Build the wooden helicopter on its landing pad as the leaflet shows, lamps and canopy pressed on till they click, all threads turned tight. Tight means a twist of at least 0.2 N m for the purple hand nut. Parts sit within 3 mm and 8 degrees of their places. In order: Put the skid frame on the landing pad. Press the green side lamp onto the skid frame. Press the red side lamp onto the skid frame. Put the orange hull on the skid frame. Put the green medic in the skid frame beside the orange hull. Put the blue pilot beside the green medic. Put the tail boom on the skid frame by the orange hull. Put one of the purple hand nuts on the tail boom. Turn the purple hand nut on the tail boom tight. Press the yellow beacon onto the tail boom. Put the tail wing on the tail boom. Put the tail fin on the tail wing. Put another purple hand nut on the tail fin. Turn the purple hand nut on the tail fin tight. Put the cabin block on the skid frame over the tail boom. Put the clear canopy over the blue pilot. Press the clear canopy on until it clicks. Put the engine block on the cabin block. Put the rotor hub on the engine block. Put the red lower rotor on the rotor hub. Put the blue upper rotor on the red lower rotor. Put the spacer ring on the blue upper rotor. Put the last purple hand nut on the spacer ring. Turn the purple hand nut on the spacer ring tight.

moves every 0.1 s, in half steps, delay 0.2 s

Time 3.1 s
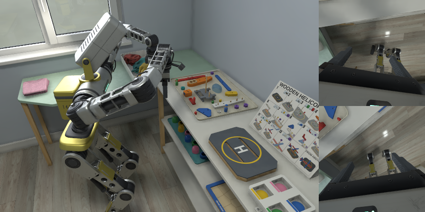C535 R500661519500600500497500400110e478617451 L483670581500600500497500400110e431613631

hold
R500494500 L500494500
R500480500e500482500 L500480500e500482500
R500464500e500464500 L500464500e500464500
R500452500e500454500 L500452500e500454500
R500450500e498454501 L500450500e499454498
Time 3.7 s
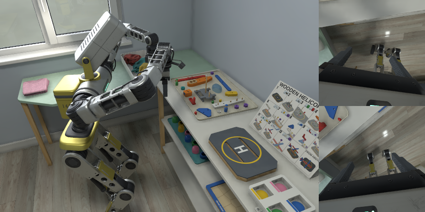C535 R500658519500600500497500400110e478616451 L483667581500600500497500400110e431612631

R500454500e498456501 L500454500e499456498
R500466500e502462499 L500466500e500460500
R500482500e504474498 L500482500e504472503
hold
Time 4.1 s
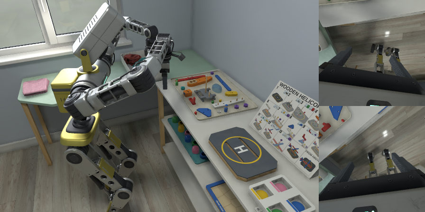C535 R500648519500600500497500400110e477606452 L483657581500600500497500400110e431602631

hold
hold
hold
hold
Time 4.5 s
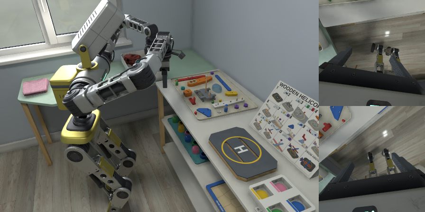C535 R500647519500600500497500400110e478603451 L483656581500600500497500400110e431598631

L501498502
L502498508502500499500
L505494520e490496498
L509490531504502498500e483490497
L511488541506502499500e479488499
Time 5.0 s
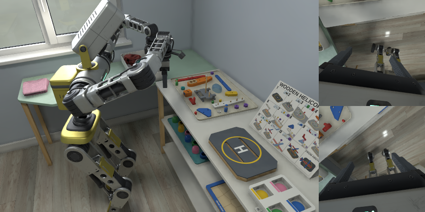C535 R500647519500600500497500400110e478603451 L484655582500600501497501400110e431599631

L511484555508502498500e475488499
L510480566508500498500e469488500
L507476577508500498500e462488501
L501474589508500498500e458490501
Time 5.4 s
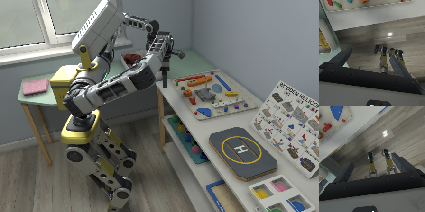C535 R500647519500600500497500400110e478603451 L486652592502600505496505400110e427596631

L494474597508500498500e453492499
L484474604508500498500e450494498
L475474608507498501500e448496499
L465476609e446500500
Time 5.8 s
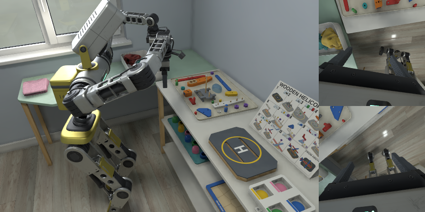C535 R500647519500600500497500400110e478603451 L486647611503599510496510401110e418595631

L456480609501498502500e445506501
L445486605501498502500e444510499
L438492600499496503500e445514498
L433500591496498502500
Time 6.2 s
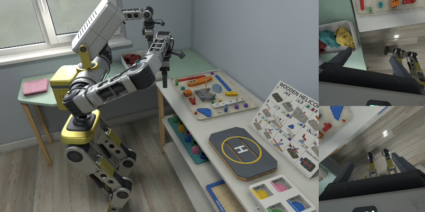C535 R500647519500600500497500400110e478603451 L478642634502599511497511401110e406595631

L431506581495498503500
L432512569493498504500
L435516559493498504500e464522500
L443518548492500502500e468528503
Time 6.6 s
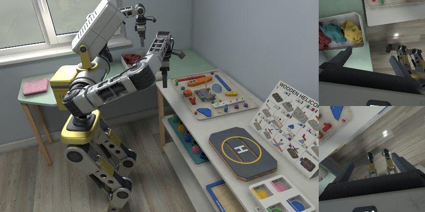C535 R500647519500600500497500400110e478603451 L464643653501600508499508400110e395599631

L452518537494500501500e474524502
L461516528494500501500e479516499
L471512519e487510500
L483508511498502501500
